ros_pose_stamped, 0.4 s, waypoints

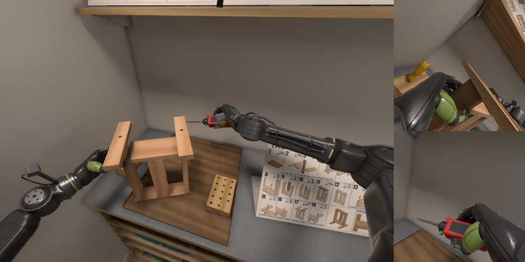R 644 -224 255, 56 32 -77, 83 -29 48, 36, tips 14 21 124, 21 71 125, 5 72 126, -12 72 121, -27 71 109. L 514 137 252, -1 -100 0, -100 1 -2, 53, tips 15 -14 124, 22 -82 125, 4 -82 126, -12 -82 122, -27 -77 109. Base. Head -13 38. Camera 108 -19 640, 77 -17 -61, -22 -98 0
right_pose: {position: {x: 0.6440, y: -0.2241, z: 0.2553}, orientation: {x: 0.728, y: 0.595, z: 0.335, w: 0.056}}
right_gripper: {position: 0.0360}
right_thumb: {thumb_x: 0.0137, thumb_y: 0.0207, thumb_z: 0.1241}
right_index: {index_x: 0.0212, index_y: 0.0713, index_z: 0.1255}
right_middle: {middle_x: 0.0046, middle_y: 0.0721, middle_z: 0.1263}
right_ring: {ring_x: -0.0119, ring_y: 0.0720, ring_z: 0.1214}
right_little: {little_x: -0.0275, little_y: 0.0715, little_z: 0.1092}
left_pose: {position: {x: 0.5141, y: 0.1371, z: 0.2524}, orientation: {x: 0.492, y: -0.506, z: 0.504, w: 0.497}}
left_gripper: {position: 0.0531}
left_thumb: {thumb_x: 0.0154, thumb_y: -0.0135, thumb_z: 0.1242}
left_index: {index_x: 0.0216, index_y: -0.0815, index_z: 0.1255}
left_middle: {middle_x: 0.0039, middle_y: -0.0818, middle_z: 0.1255}
left_ring: {ring_x: -0.0124, ring_y: -0.0819, ring_z: 0.1216}
left_little: {little_x: -0.0274, little_y: -0.0772, little_z: 0.1091}
base: {forward: 0.0000, left: 0.0000, turn_left: 0.000}
head: {pan: -0.222, tilt: 0.659}

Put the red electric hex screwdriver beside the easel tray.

right_pose: {position: {x: 0.7056, y: -0.1977, z: 0.1140}, orientation: {x: 0.818, y: 0.453, z: 0.353, w: -0.012}}
right_gripper: {position: 0.0201}
right_thumb: {thumb_x: 0.0147, thumb_y: 0.0617, thumb_z: 0.1081}
right_index: {index_x: 0.0208, index_y: 0.0533, index_z: 0.1205}
right_middle: {middle_x: 0.0043, middle_y: 0.0608, middle_z: 0.1226}
right_ring: {ring_x: -0.0118, ring_y: 0.0646, ring_z: 0.1192}
right_little: {little_x: -0.0263, little_y: 0.0683, little_z: 0.1090}
left_pose: {position: {x: 0.5141, y: 0.1375, z: 0.2524}, orientation: {x: 0.492, y: -0.506, z: 0.505, w: 0.498}}
left_gripper: {position: 0.0383}
left_thumb: {thumb_x: 0.0200, thumb_y: -0.0655, thumb_z: 0.1041}
left_index: {index_x: 0.0206, index_y: -0.0507, index_z: 0.1176}
left_middle: {middle_x: 0.0041, middle_y: -0.0639, middle_z: 0.1212}
left_ring: {ring_x: -0.0124, ring_y: -0.0750, ring_z: 0.1214}
left_little: {little_x: -0.0275, little_y: -0.0770, little_z: 0.1091}
base: {forward: -0.0002, left: 0.0000, turn_left: 0.000}
